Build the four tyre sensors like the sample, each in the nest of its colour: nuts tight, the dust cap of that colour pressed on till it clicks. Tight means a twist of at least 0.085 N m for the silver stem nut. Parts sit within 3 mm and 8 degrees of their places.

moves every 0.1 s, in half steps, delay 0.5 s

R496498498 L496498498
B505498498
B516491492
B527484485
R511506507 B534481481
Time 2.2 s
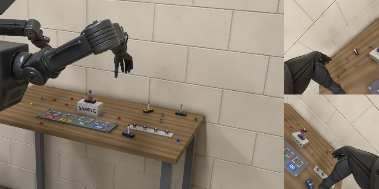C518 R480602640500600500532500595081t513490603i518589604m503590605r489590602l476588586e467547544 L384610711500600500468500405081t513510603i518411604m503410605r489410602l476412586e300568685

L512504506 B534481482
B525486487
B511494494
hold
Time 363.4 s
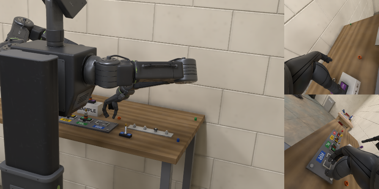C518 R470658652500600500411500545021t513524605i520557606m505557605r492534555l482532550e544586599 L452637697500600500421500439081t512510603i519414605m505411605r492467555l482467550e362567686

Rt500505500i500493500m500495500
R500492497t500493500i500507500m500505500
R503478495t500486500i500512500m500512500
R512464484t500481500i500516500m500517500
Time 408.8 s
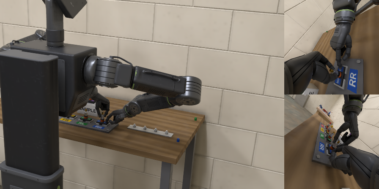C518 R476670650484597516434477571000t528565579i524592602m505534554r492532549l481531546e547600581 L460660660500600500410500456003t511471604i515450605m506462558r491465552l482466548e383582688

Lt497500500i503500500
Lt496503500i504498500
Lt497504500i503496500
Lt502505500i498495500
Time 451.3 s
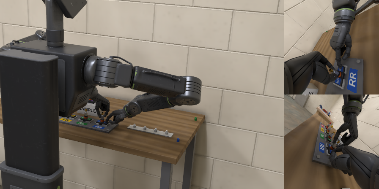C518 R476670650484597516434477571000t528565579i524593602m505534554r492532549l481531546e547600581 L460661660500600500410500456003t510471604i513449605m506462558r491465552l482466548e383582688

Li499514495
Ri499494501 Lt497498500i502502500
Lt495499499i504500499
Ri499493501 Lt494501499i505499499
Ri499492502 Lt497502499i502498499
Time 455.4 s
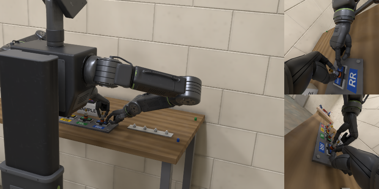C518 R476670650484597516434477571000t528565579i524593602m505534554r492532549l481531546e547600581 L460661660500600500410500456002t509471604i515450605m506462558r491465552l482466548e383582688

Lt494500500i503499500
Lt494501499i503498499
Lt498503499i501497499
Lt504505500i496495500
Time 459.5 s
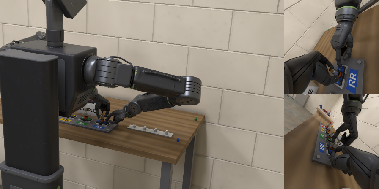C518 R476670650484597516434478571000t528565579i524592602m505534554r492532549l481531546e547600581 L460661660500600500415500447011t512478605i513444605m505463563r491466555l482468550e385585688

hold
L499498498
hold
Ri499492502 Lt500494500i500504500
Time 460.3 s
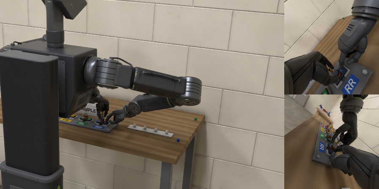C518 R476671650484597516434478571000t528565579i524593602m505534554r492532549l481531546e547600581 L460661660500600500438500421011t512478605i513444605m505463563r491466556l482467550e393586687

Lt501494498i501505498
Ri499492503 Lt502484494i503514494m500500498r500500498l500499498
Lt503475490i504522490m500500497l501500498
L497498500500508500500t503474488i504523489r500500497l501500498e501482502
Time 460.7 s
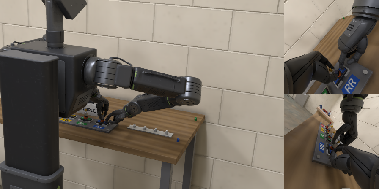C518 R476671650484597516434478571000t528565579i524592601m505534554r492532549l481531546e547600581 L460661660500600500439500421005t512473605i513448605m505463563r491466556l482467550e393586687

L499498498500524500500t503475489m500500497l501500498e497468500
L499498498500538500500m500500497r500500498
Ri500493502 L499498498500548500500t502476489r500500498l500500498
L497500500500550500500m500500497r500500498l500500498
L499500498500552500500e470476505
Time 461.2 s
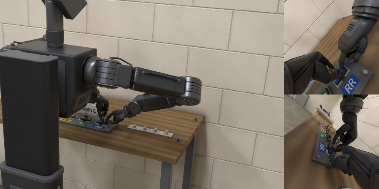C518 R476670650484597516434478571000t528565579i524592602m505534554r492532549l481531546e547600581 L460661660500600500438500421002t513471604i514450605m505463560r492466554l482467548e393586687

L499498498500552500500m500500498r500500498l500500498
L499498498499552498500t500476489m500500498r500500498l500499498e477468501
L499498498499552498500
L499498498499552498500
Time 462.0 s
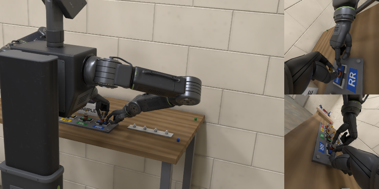C518 R476670650484597516434477571000t528565579i525592602m505534554r492532549l481531546e547600581 L460661660500600500408500461001t515470604i513450605m505463555r492467549l482466544e386576687

L499498498500542500500t497476490r500499499
L497498497500528500500
Ri498494502 Lt497488496i502513496
Lt500500499i500501500r500501501
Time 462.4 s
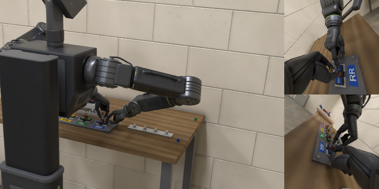C518 R476670650484597516434477571000t528565579i525592602m505534554r492532549l481531546e547600581 L460661660500600500401500489002t516470604i513449605m505462553r492466548l482465543e385571687

Lt500501500i500499500
Ri499495502 Lt500502500
Lt500502500i500499499
Lt500502499i500499499
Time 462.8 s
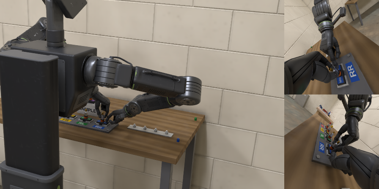C518 R476670650484597516434477571000t528565579i525592602m505534554r492532549l481531546e547600581 L460661660500600500401500511002t517470605i513449605m505462552r492465547l482465543e387566685

Lt500503500i500497500
Li500497500
Ri499494502 Lt499503500i500499500m500500502r500500501l500500501
Lt498502500m500501505r500501502l500501503
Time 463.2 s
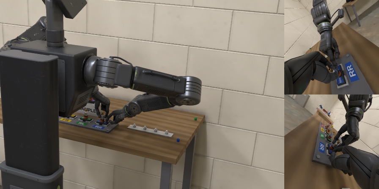C518 R476670650484597516434477571000t528565579i524592602m505534554r492532549l481531546e547600581 L460661660500600500401500512005t517472605i513446606m505462552r492466548l482465543e388566685

Lt497502500m500502506r500499504l501502503
Ri499494502 Lt497501500m500501505r500500504l501501504
Lm500499503r500501503l500500503
Lm500499503r500501502l500500503
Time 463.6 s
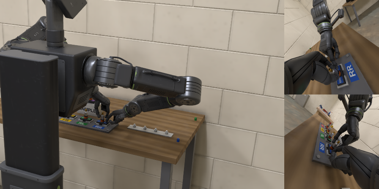C518 R476670650484597516434478571000t528565579i524593602m505534554r492532549l481531546e547600581 L460661660500600500401500512010t517475604i513444605m505462552r492466548l482465543e388566685

R500504500 L499496498m500500502r500500502l500501502
R500494500 L499484498m500500502l500500501
R502482499 L499466498t500504500i500497500l500500501
R503466497 L497450500t500510500i500491500m500500502r500500501
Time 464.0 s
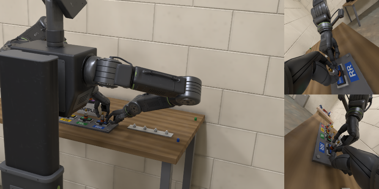C518 R476670650484597516434477571000t528565579i524592602m505534554r492532549l481531546e547600581 L460661660500600500401500512011t513477604i513444605m505464559r492466553l482467547e388566685

R508450493i499497501 L496438501500498500500t500511500i500489500m500500501
R521438487i500503499 L488422505500490500500e488414468
R537434481i501505498 L475408511500482500500e470402460
R551436477 L450402528500474500500e442398455
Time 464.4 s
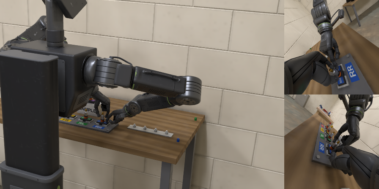C518 R476670650485598516434478572000t528565579i524590603m505534554r492532549l481531546e547599581 L460659660500600500401500512012t513478604i513443605m505463561r492467555l482467549e388563685

R557442474i501503499 L426408543500470500500e419402449
R550452478 L404422560499466498500e397422452
R538462483 L390440569500466500500e363466468
R526464491497504500500 L383456575500466500500e332516484
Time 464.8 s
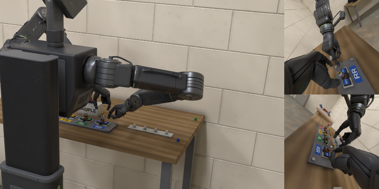C518 R480661649486598515433479572000t528565579i523589603m505534554r492532549l481531546e548592576 L459647661500600500400500508027t513488604i513433605m505463562r492467555l482467550e385550680

R523458502497512500500 L377470575498466501500e317556487
R537448518496522498500 L374482575498466501500e314582478
R559442531495530497500 L371490574498466501500e327598465
R585446546493536498500 L373494573500466503500e342610452
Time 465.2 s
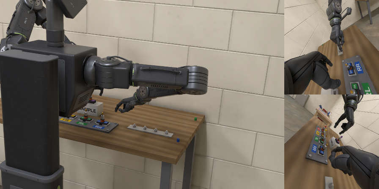C518 R489652645486598515434479572000t528565579i524593602m505534554r492532549l481531546e549585566 L445633670501600501401501489028t513489604i513432605m505463562r492467555l482467550e368538673

R602454554493538498500 L374498575500468503500e357622442
R612466559493540498500 L380502572500468503500e380626438
R616474561493542498500 L386504567500470503500e407618438
R617480562493542498500 L407504554500476503500e434594449
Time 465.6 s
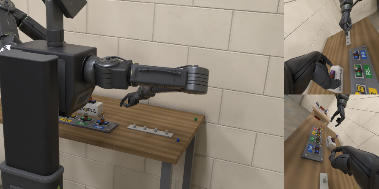C518 R495645647488598515441481578000t528565579i524593602m505534554r492532549l481531546e548584561 L425629683501600500405501470028t513489604i513432605m505463562r492467555l482467550e337549669

R619486564492542497500 L431504539500482503500e460564463
R622490564492542497500 L459502523
R622494564492544497500 L479502510500494503500
R622494564493544495500
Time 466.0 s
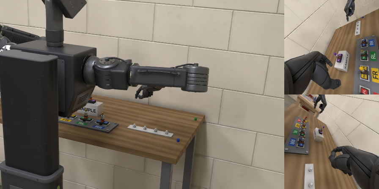C518 R510639656491599513457484589000t528565579i524593602m505534554r492532549l481531546e548583561 L408628693501600500411501455028t513489604i513432605m505463562r492467555l482467550e320564662

R622496564493542495500
R620498562493542495500
R619498564495542497500
R619498564493544495500
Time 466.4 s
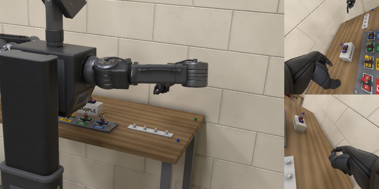C518 R532636668494599509482490598000t528565579i524593602m505534554r492532549l481531546e549580569 L397629700500600500416500447028t513489604i513432605m505463562r492467555l482467550e311577654

R619500564493542495500
R613502561493540495500
R604502556493536495500
R581502544496530495500
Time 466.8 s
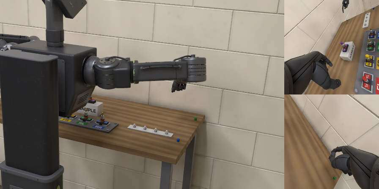C518 R552636679497600505506495600000t528565579i524593602m505534554r492532549l481531546e548578580 L397629700500600500416500446028t513489604i513432605m505463562r492467555l482467550e311577654

R556500531497522497500
R532500515
hold
hold
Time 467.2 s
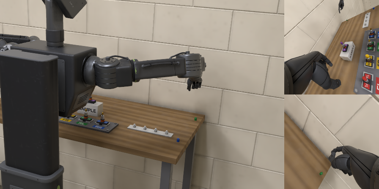C518 R572636689499600501528499596000t528565579i524593602m505534554r492532549l481531546e545579595 L397629700500600500416500446028t513489604i513432605m505463562r492467555l482467550e311577654

R500500500
hold
hold
Rt500499502
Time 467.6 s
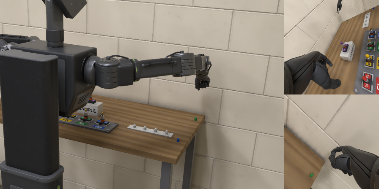C518 R579636693499600500537501593000t528565579i524593602m505534554r492532549l481531546e542580603 L397629700500600500416500446028t513489604i513432605m505463562r492467555l482467550e311577654

Rt499488513i499499501m500498509
Rt495468524i497496502m500509534r500500501l500501501
Rt490437524i496497502m500535548r500501503l501500501
Rt488443514i496495502m501555539r500502505l501501503
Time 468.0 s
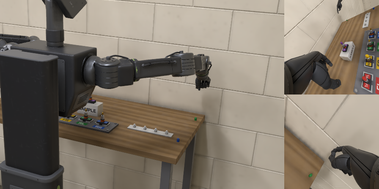C518 R579636693500600500537500593000t528565579i524593602m505534554r492532549l481531546e542581604 L397629700500600500416500446028t513489604i513432605m505463562r492467555l482467550e311577654

Rt490459502m501547518
Rt493477496i499499501m500526503
Rt496487497i500502500m500510500
Ri500501500r500500501l500500501
Ri500501500
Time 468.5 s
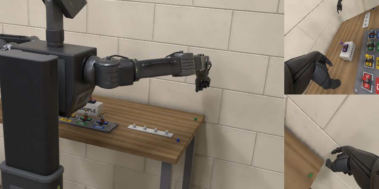C518 R579636693500600500537500593034t522523606i521590604m505550596r492532551l482531547e542581604 L397629700500600500416500446028t513489604i513432605m505463562r492467555l482467550e311577654

R499502498t500506501i500497501m500497500l500501501
R500514497t500511501i500492501m500491500
R500534497t500512501i500488501m500489500
R500560497t500512500m500489500e496526517
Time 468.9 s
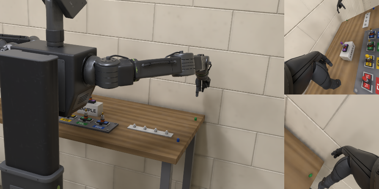C518 R579636693500600500537500593081t513491604i520589604m505588606r492533554l482532549e542581604 L397629700500600500416500446028t513489604i513432605m505463562r492467555l482467550e311577654

R499584498t500511500m500489500e489536518
R499596498t500512500i501494499m500488500
R499594496t500513500i500491500m500488500
R499576496t500510500i500490500m500488500
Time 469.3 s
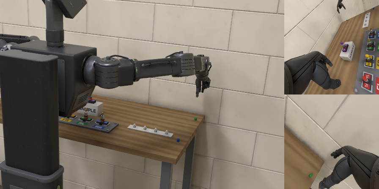C518 R579638693500600500537500593072t513498605i519582606m505583606r492533555l482533550e542581604 L397629700500600500416500446028t513489604i513432605m505463562r492467555l482467550e311577654

R499554496t500503500i500490500m500494500
R497530497t500503500i500495500m500495500
Ri500494500
Rt500504499i500497499m500497499
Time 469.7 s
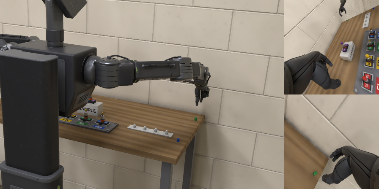C518 R579653694500600500537500593043t513513605i520571606m505567606r492533555l482533550e540588607 L397629700500600500416500446028t513489604i513432605m505463562r492467555l482467550e311577654

Rt501508498i500494499m500495498r500501498l500500498
Rt500501500i500498500m500500499r500500501l501500500
Rt500498500m500501500r500500501
R497506497i500501500l500500501
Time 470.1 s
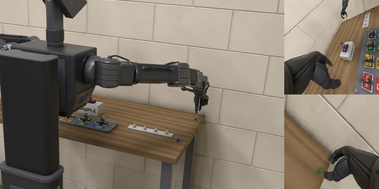C518 R579661693500600500537500593029t513519605i520562606m505559606r492533555l482533550e539593608 L397629700500600500416500446028t513489604i513432605m505463562r492467555l482467550e311577654

R492522497m500501501
R490534495
R492542494
R496540495
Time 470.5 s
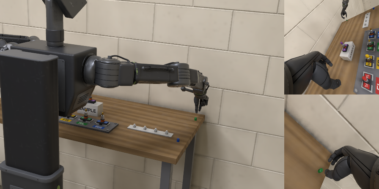C518 R579661693500600500537500593023t513522604i520558606m505558604r492534555l482533550e539593608 L397629700500600500416500446028t513489604i513432605m505463562r492467555l482467550e311577654

R497536497
R496526498
R497516497
hold
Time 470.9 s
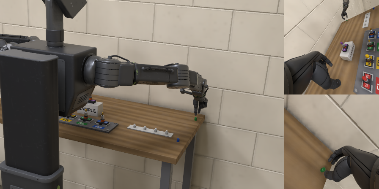C518 R578664693500600500537500593026t513520604i520558605m505559605r492534556l482533550e539594609 L397629700500600500416500446028t513489604i513432605m505463562r492467555l482467550e311577654

Rm500499500
Rt500504501i500496500m500495500
Rm500495500
Ri500496500m500495500
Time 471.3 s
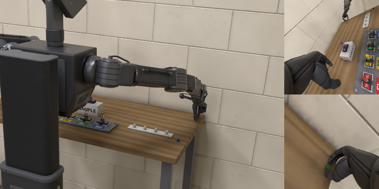C518 R578671693500600500537500593026t513520604i520558605m505559605r492534556l482533550e537599610 L397629700500600500416500446028t513489604i513432605m505463562r492467555l482467550e311577654

Rt500505500i500495500m500495500
Rt500506500m500495500
Rt500506500i500495500m500495500
Rt500506500i500495500m500495500
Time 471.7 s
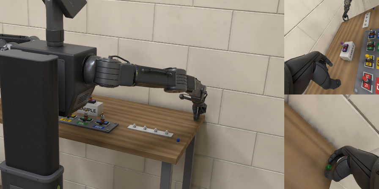C518 R578671693500600500537500593020t513522605i520556605m505555605r492534556l482533550e537599610 L397629700500600500416500446028t513489604i513432605m505463562r492467555l482467550e311577654

Rt500506500i500495500m500494500
R497498497500502500500t500503499i500499500m500499499
Rt500508497i499498499m500497498r500500499l501500499
Rt501510496i499497498r500500497l501500498
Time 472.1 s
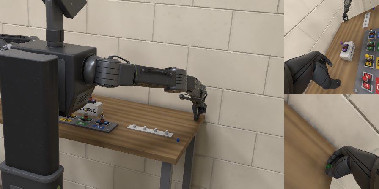C518 R578671693500600500537500593009t513528605i520551605m505549606r492534556l482533550e537599610 L397629700500600500416500446028t513489604i513432605m505463562r492467555l482467550e311577654

Rt501510497i499495498m500495498
R499490498i499494498l500500498
R499476498r500500498l500500498
R497458497
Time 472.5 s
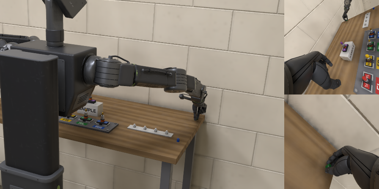C518 R578671693500600500538500593006t513529605i520549606m505548606r492534556l482533550e537599610 L397629700500600500416500446028t513489604i513432605m505463562r492467555l482467550e311577654

R493440495e517452486
R476422494r500500498l500500498e522434470
R454404490e528414459
R426398485e525408446
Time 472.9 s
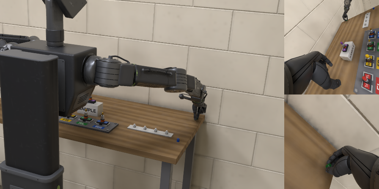C518 R578670693500600500538500592005t513530605i520549605m506547605r492534553l482533547e537598610 L397629700500600500416500446028t513489604i513432605m505463562r492467555l482467550e311577654

R404402480e521416445
R385412478r500501499l500501499e518442447
R373424475
R367436475
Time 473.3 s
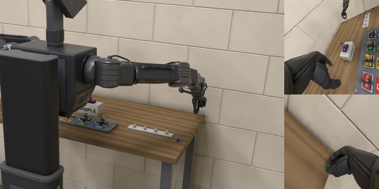C518 R575658693500600500538500592005t513530605i520549605m506547605r492533550l482533545e541588605 L397629700500600500416500446028t513489604i513432605m505463562r492467555l482467550e311577654

R363446476
R360456476r499501499
R356462474
R356468474e492478515
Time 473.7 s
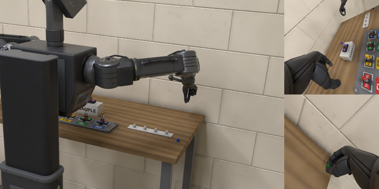C518 R558644689500600500538500592005t513530605i520549605m506547605r492534549l482534544e545577596 L397629700500600500416500446028t513489604i513432605m505463562r492467555l482467550e311577654

R353474474e487474527
R353480474e483474538
R353486474e478476551
R353490474e473476560
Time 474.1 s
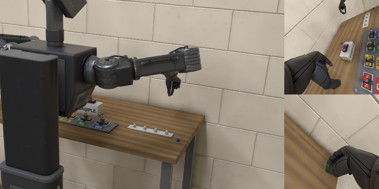C518 R535636685501600500538500592005t513530605i520549605m506547605r491535548l482534544e545573592 L397629700500600500416500446028t513489604i513432605m505463562r492467555l482467550e311577654

R353494474e462470572
R353498474e451472584
R355502473e440472592
R355506473e421458598
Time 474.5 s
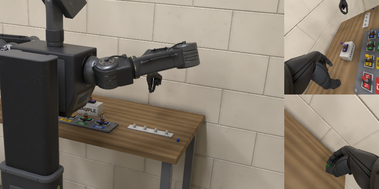C518 R512632681500600500538500592005t513530605i520549605m506547605r491535548l482534544e543569598 L397629700500600500416500446028t513489604i513432605m505463562r492467555l482467550e311577654

R355512473e396438600
R355518473e372430600
R357524473e363444595
R362534472e366478590
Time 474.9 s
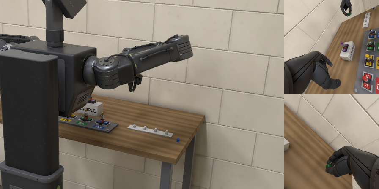C518 R487632677500600500538500592005t513530605i520549605m506547605r491535548l482534544e535564611 L397629700500600500416500446028t513489604i513432605m505463562r492467555l482467550e311577654

R366544473e364496581
R384558476e370514570
R409568481e399536558
R443566486e446564544
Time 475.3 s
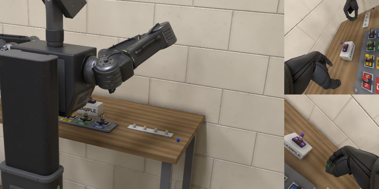C518 R466634674500600500538500592005t513530605i520549605m506547605r491535548l482534544e522556623 L397629700500600500416500446028t513489604i513432605m505463562r492467555l482467550e311577654

R471558491e479568531
R489540494
R499522496t501507498i499496499m499497499
Rr500500501
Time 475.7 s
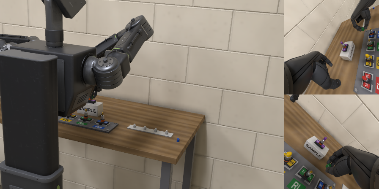C518 R443643670501600500538500592005t513530605i520549605m506547605r491535548l482534544e495555639 L397629700500600500416500446028t513489604i513432605m505463562r492467555l482467550e311577654

Rl500500501
Rm500498499
hold
hold
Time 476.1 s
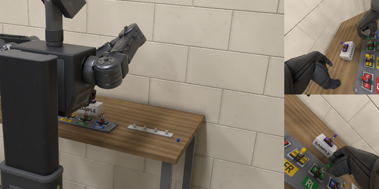C518 R439651669500600500538500592005t513530605i520549605m505547605r491535548l482534544e492564643 L397629700500600500416500446028t513489604i513432605m505463562r492467555l482467550e311577654

hold
R503498497
R505498496
Rt501508498i499495498m500497499
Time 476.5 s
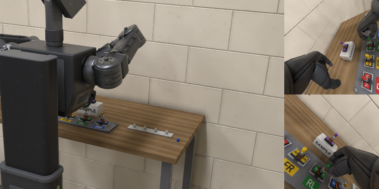C518 R439652669500600500538500592005t513530605i520549606m505546606r491535549l482534545e492564644 L397629700500600500416500446028t513489604i513432605m505463562r492467555l482467550e311577654

hold
hold
hold
R502502496t500508497
R503506495i499494498
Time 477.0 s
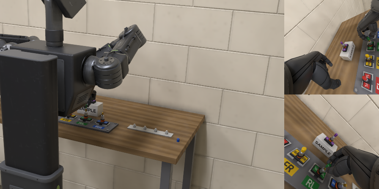C518 R439651668500600500538500592005t513530605i520549606m505547606r491535549l482534545e492564643 L397629700500600500416500446028t513489604i513432605m505463562r492467555l482467550e311577654

R505510493l501500499
R503514495r500500499
R502514496m500497498
R500514497t501507499i499496499m500497499e504524505
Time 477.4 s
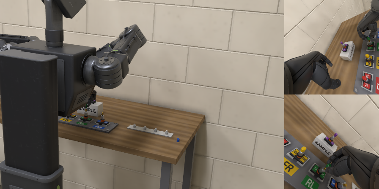C518 R440652668500600500538500592005t513530605i520549605m505546606r491535549l482534545e492564643 L397629700500600500416500446028t513489604i513432605m505463562r492467555l482467550e311577654

Rt500502500i500499500m500499500e505522503
Rt500499500i500501500m500501500r500500501
R503502497i500501500m500502500l500500501
Rt500498500i500502500m500502500
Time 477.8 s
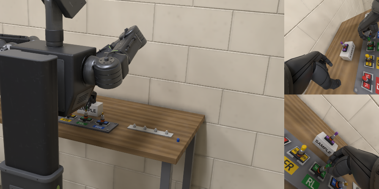C518 R440653668500600500538500592005t513530605i520549605m505547606r491535549l482534544e492565644 L397629700500600500416500446028t513489604i513432605m505463562r492467555l482467550e311577654

Rt500498500i500503500m500503500
Rt500495500i500506500m500507500r500500501
Rt500494500m500508500r500500502l500500501
hold
